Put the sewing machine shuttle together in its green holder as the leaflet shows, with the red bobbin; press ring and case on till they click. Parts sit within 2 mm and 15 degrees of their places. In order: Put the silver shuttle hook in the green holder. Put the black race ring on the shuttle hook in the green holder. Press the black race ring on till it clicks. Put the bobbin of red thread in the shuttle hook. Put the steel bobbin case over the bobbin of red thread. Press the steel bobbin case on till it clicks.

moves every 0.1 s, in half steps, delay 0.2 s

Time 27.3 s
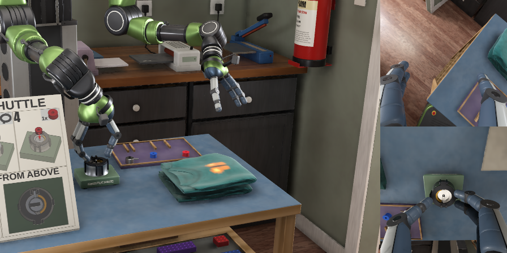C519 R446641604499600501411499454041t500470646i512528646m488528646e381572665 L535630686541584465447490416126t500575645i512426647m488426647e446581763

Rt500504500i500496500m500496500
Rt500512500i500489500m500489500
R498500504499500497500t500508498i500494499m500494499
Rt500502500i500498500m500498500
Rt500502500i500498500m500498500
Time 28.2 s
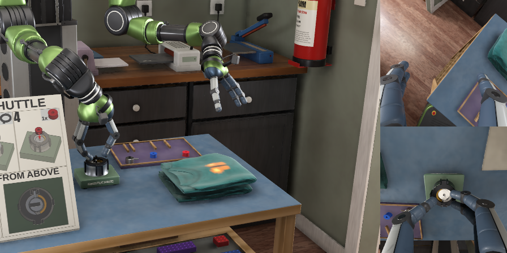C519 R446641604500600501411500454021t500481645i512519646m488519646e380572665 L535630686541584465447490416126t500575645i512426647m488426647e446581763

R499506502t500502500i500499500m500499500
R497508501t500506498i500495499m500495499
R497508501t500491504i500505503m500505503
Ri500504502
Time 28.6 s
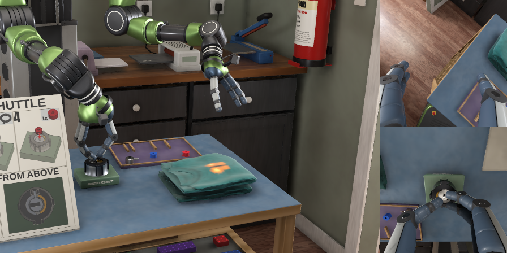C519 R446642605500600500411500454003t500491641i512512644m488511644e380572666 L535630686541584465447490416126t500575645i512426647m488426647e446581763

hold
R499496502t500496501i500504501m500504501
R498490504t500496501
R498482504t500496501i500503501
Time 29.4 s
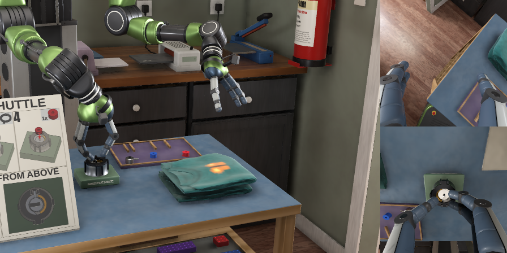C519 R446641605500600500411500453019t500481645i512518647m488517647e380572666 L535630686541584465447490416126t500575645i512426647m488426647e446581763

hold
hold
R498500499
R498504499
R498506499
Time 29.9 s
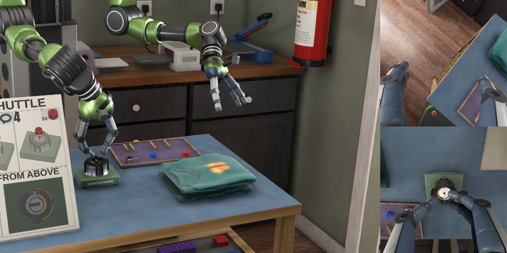C519 R446639605500600500411500454017t500482646i512517647m488516647e380572666 L535630686541584465447490416126t500575645i512426647m488426647e446581763

R499506502
R499506502m500501500
R499506502
R500506500
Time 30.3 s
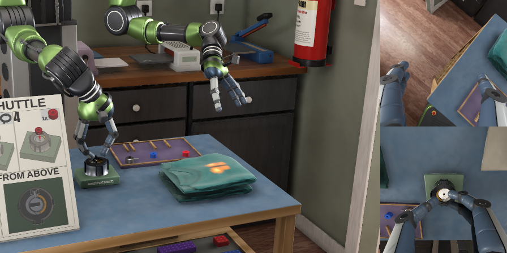C519 R446640604500600500411500454017t500482646i512517647m488516647e380572666 L535630686541584465447490416126t500575645i512426647m488426647e446581763

R500506500498500499500
R498506499
R497506501
R497510501
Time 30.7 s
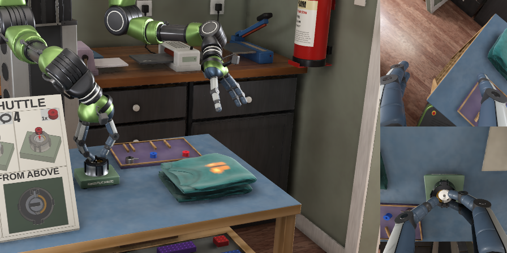C519 R446641604500600500411500454018t500482646i512517647m488517647e380572666 L535630686541584465447490416126t500575645i512426647m488426647e446581763

R499512502
R499510502
hold
R497500501m500499500
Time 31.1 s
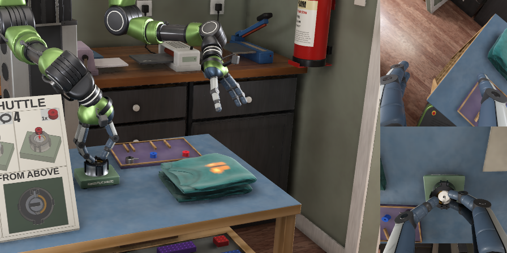C519 R446643604501600500411500454018t500482645i512517647m488517647e380572666 L535630686541584465447490416126t500575645i512426647m488426647e446581763

R497492501
R497484501
R496476503
R496478503
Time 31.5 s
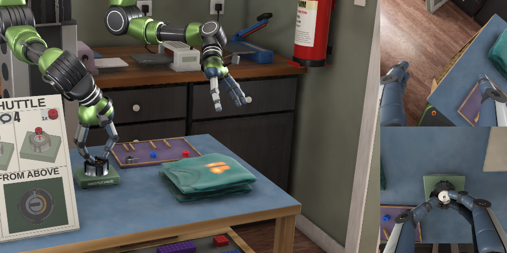C519 R446642604500600500411500454017t500482646i512517647m488517647e380572665 L535630686541584465447490416126t500575645i512426647m488426647e447581763

hold
hold
R499496502
hold
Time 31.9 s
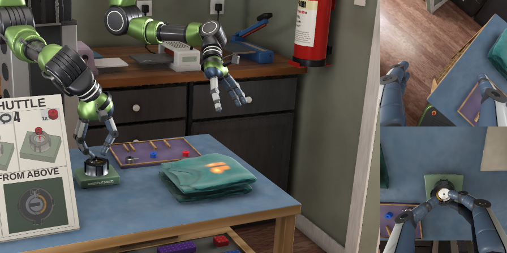C519 R446640604500600499411500454017t500482646i512517647m488517647e380572666 L535630686541584465447490416126t500575645i512426647m488426647e446581763

hold
hold
hold
R499496502495496496500t500497500i500503500m500503500
R498496504491492491500
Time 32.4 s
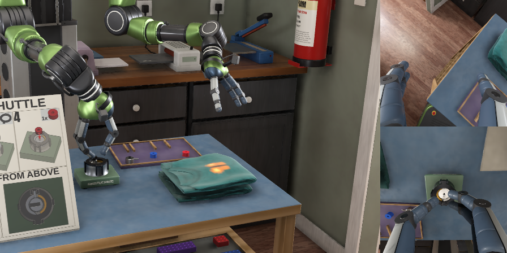C519 R446639604500600500411500454017t500482646i512517647m488517647e380572666 L535630686541584465447490416126t500575645i512426647m488426647e446581763

R499494506484484483500t500498500
R500492509477478478500
R505490512472476475500
R510490516470474474500
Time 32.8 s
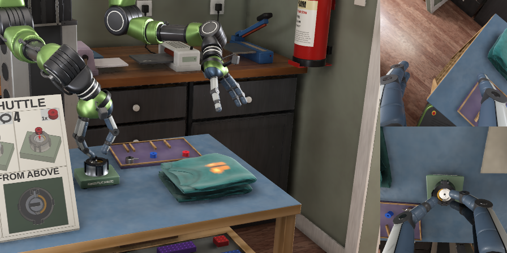C519 R446639605504600496413502450022t500480646i512519647m488519647e378574668 L535630686541584465447490416126t500575645i512426647m488426647e446581763

R515490519468474475500
R522490524467472477500
R530490530467472477500
R539490539469470478500
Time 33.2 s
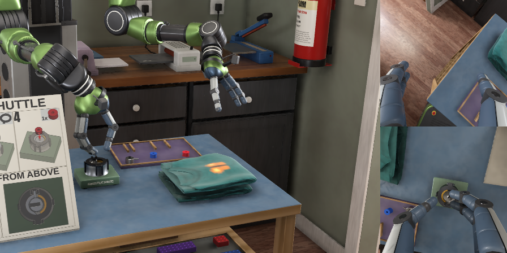C519 R448638606519596482422504438023t500480646i512520647m488520647e373577675 L535630686541584465447490416126t500575645i512426647m488426647e446581763

R557490552470470479500
R574490563472468480500
R588492575479468483500
R598494582486468488500
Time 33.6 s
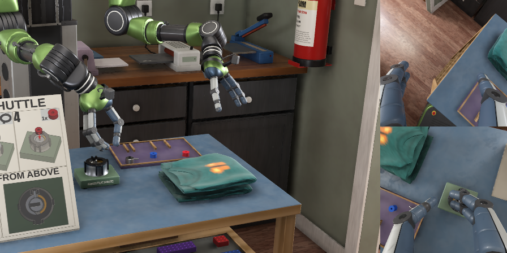C519 R454636611535589470433501426023t500480646i512520647m488520647e369579682 L535630686541584465447490416126t500575645i512426647m488426647e447581763

R603498586493468492500
R606502588495468496500
R607508586499470497500
R606512588498470499500
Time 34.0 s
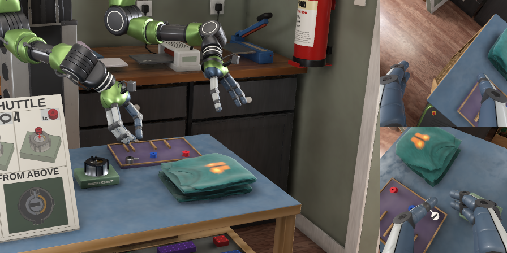C519 R470635623546583468447497415023t500480646i512520647m488520647e371579685 L535630686541584465447490416126t500575645i512426647m488426647e447581763

R604520587498470504500
R603528584494470508500
R594542577488472512500
R582554569479472512500
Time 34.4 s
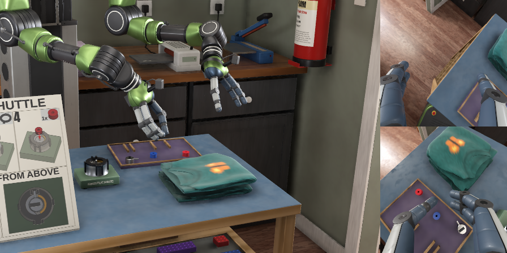C519 R487637637551582475462496408023t500480646i512520647m488520647e381577682 L535630686541584465447490416126t500575645i512426647m488426647e447581763

R556554550476476508500
R532546531478480505500
R511528514486488502500
hold
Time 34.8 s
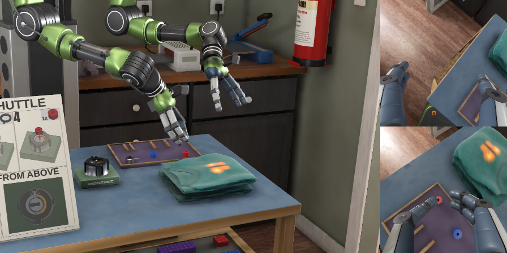C519 R501645648550583475477485404023t500480646i512520647m488520647e394572680 L535630686541584465447490416126t500575645i512426647m488426647e446581763

hold
hold
hold
hold
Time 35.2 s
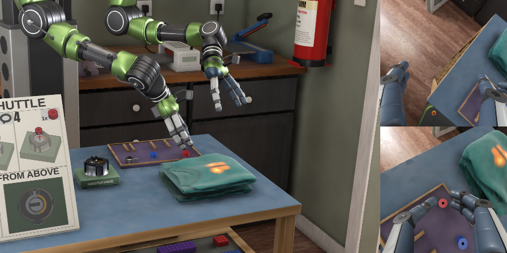C519 R503649650550582473482479404023t500480646i512520647m488520647e397570681 L535630686541584465447490416126t500575645i512426647m488426647e446581763

R497510501
R496518498497500501500
R496524498
R498522499
R497518501
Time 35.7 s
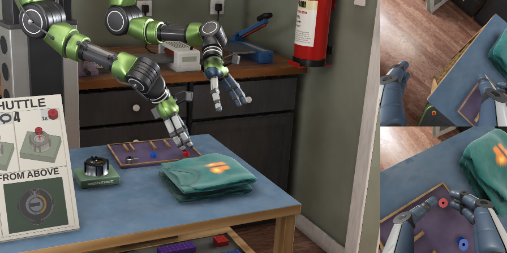C519 R503650650550582473482479404023t500480646i512520647m488520647e397570680 L535630686541584465447490416126t500575645i512426647m488426647e446581763

R497514501
R497508501
hold
Rt500499500
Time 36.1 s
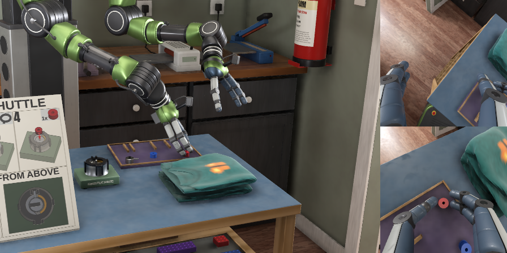C519 R503654650550582472482478404023t500480646i512520647m488520647e399569680 L535630686541584465447490416126t500575645i512426647m488426647e446581763

hold
hold
Rt500504501i500495500m500495500
hold
Ri500495500m500495500
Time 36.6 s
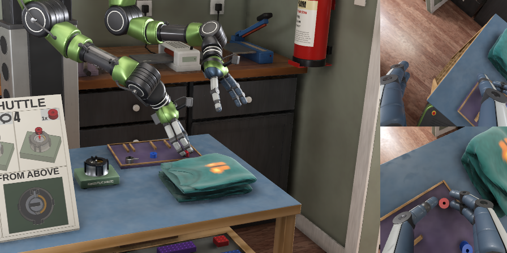C519 R503654650550582472482478404022t500480645i512520647m488520647e400569680 L535630686541584465447490416126t500575645i512426647m488426647e447581763

Rt500501500i500495500m500499500
Ri500495500
Ri500495500
Ri500494500
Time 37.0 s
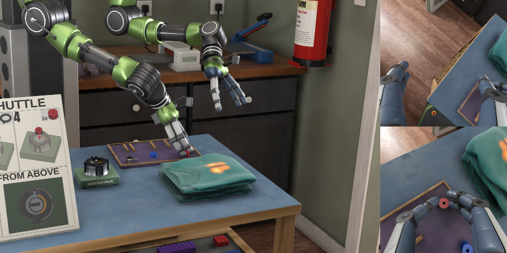C519 R503654650550582472482478404015t500483646i512514647m488517647e399569680 L535630686541584464447490416126t500575645i512426647m488426647e447581763

Ri500495500
Ri500494500
Rt500503499i500499499m500497499
Rt500506498i500498498m500494498
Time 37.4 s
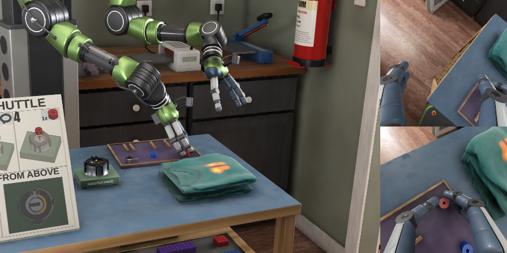C519 R503654650550582472482478404012t500483646i512507647m488517647e400569680 L535630686541584464447490416126t500575645i512426647m488426647e447581763

hold
R496498500i500498499m500494498
R497492501
R497486501t500503499i500500501
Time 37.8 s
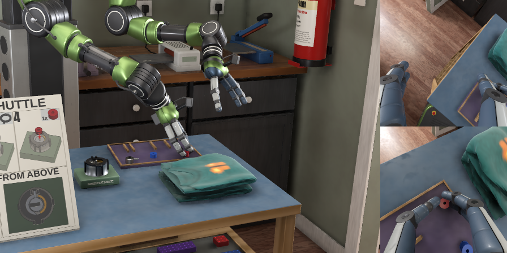C519 R503654650550582472482478404008t500485645i512505645m488517647e400569680 L535630686541584465447490416126t500575645i512426647m488426647e447581763

R497478501t500502500i500502501m500495499
R497472501
R497470501i500501500
R497472501t500503499
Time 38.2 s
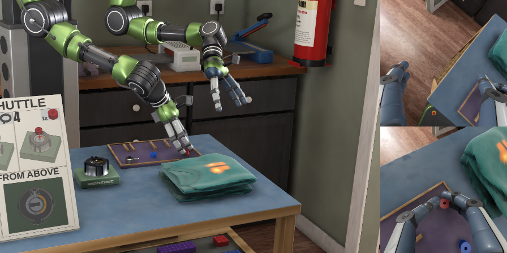C519 R503652650550582472482478404009t500485645i512505646m488517647e399569680 L535630686541584465447490416126t500575645i512426647m488426647e446581763

hold
hold
hold
hold
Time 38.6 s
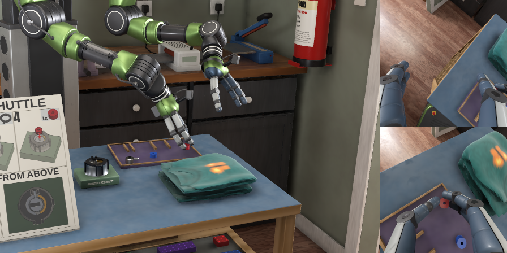C519 R503648650550582472482478404009t500485645i512506646m488517647e397570681 L535630686541584465447490416126t500575645i512426647m488426647e446581763

R491476496504504495500
R480456486510508494500
R455436465513512491500
R427432444516514490500
R405440426513516491500
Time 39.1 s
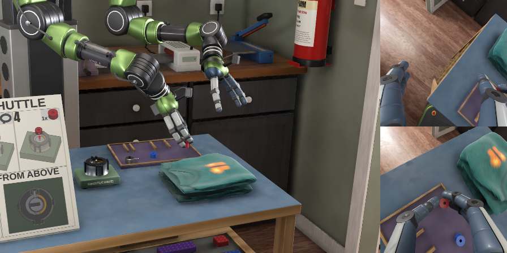C519 R502646649551582473480480404009t500485645i512506646m488517647e394572681 L535630686541584465447490416126t500575645i512426647m488426647e446581763

R391452418509516495500
R387466413504518500500m500495498
R383476411501520503500t500504499i500499500m500494498
R384486410498520504500m500493498
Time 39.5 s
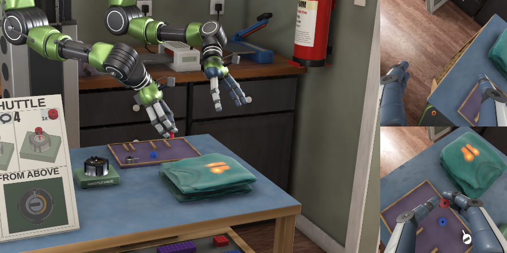C519 R490636639552581475472489405009t500485645i512506646m488517647e383576682 L535630686541584464447490416126t500575645i512426647m488426647e446581763

R382492409496522505500t500505498i500498499
R382498409495524506500
R383506411494526508500
R387514413490530511500
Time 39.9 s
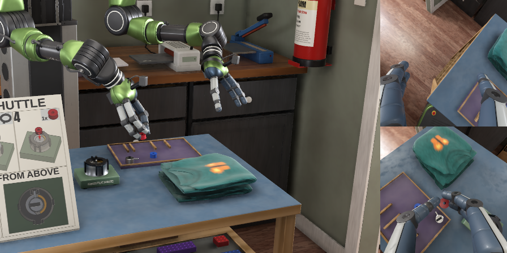C519 R471633624548582469462488408008t500485645i512505646m488517647e374578683 L535630686541584464447490416126t500575645i512426647m488426647e447581763

R395520419488534512500
R420522441488532512500
R449520464488528510500
R475512483490518506500
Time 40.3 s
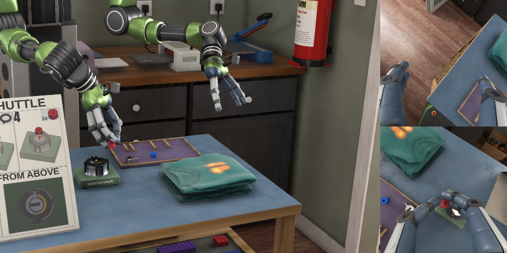C519 R453635610539583459449483416007t500486645i512504645m488517647e368579685 L535630686541584464447490416126t500575645i512426647m488426647e447581763

R489506495494510504500t500502500i500501501
R496502500t500501500m500493498
hold
Rt500503499m500494498
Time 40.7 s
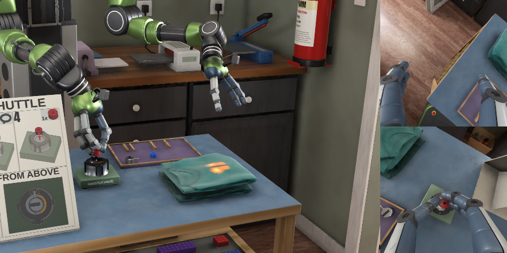C519 R446638605530582451440476424008t500486645i512504645m488517647e366580686 L535630686541584465447490416126t500575645i512426647m488426647e447581763

hold
R499500502
R497508501
R497516501501500503500
R497520501
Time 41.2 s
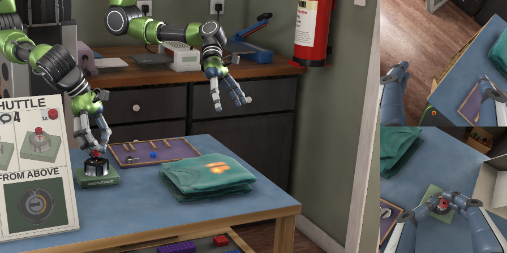C519 R446638605529582450440476424009t500484646i512505646m488516647e366580687 L535630686541584465447490416126t500575645i512426647m488426647e447581763

R499520502
R499518502
R499512502
hold
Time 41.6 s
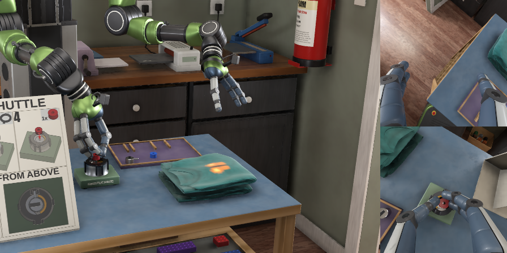C519 R446641605528582451440475424009t500484646i512505646m488516647e366580686 L535630686541584465447490416126t500575645i512426647m488426647e447581763

R497502501
hold
hold
Rt500501500m500497499
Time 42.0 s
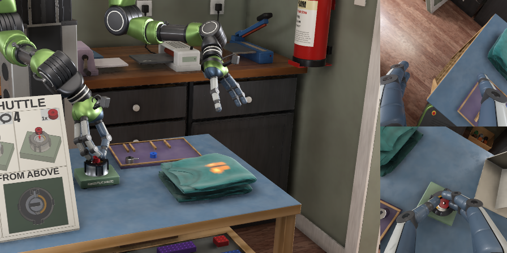C519 R446642605528582451440475424008t500485645i512505646m488517647e367580686 L535630686541584465447490416126t500575645i512426647m488426647e447581763

Rt500499500m500499500
Rt500498500i500502500m500501500
Rt500497500i500503500m500503500
Rt500495500i500505500m500504499
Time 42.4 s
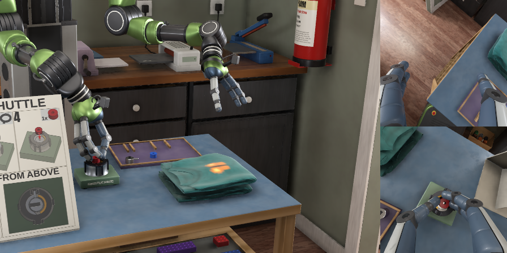C519 R446642605528582451440475424009t500485645i512505646m488518648e367580686 L535630686541584465447490416126t500575645i512426647m488426647e447581763

hold
Rt500494501i500503500m500501500
Rt500493501
R501498503
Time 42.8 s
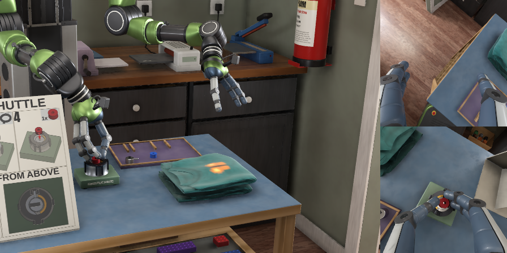C519 R446642604528582451440475424014t500484644i512509646m488521647e367580686 L535630686541584465447490416126t500575645i512426647m488426647e447581763

R500492504t500492502m500499500
R500484504
R501478503t500492502
R499478502
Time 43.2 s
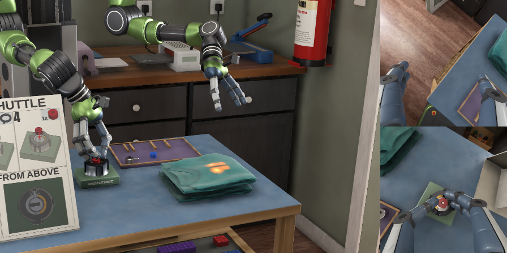C519 R446642604528582451440475424017t500481644i512510646m488521647e367580686 L535630686541584465447490416126t500575645i512426647m488426647e447581763

Rt500503500i500507501m500499500
Rt500506500m500498500
Rm500498499
Ri500503500
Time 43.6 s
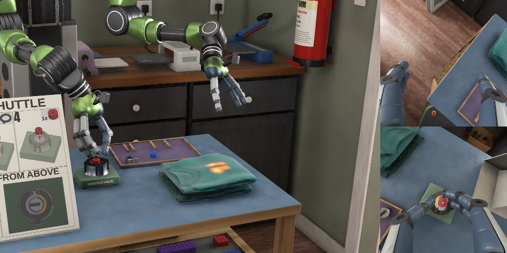C519 R446639605528582451440475424023t500477646i512513646m488520647e366580686 L535630686541584465447490416126t500575645i512426647m488426647e447581763

R500498500
hold
R499496502502498501500t500497500i500504500m500503500
R501490503506492501500
R506482514509484500500m500503500
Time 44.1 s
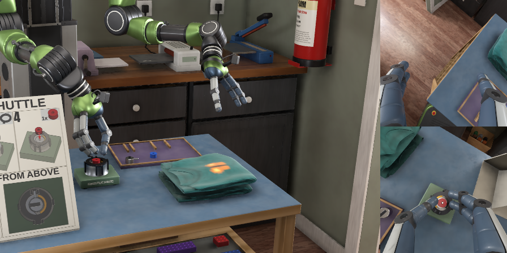C519 R446639605528582451440475424020t500481646i512517647m488518646e366580686 L535630686541584465447490416126t500575645i512426647m488426647e447581763

R518476531512472495500
R532476558508466493500
R547480581504462491500
R556494599502462496500
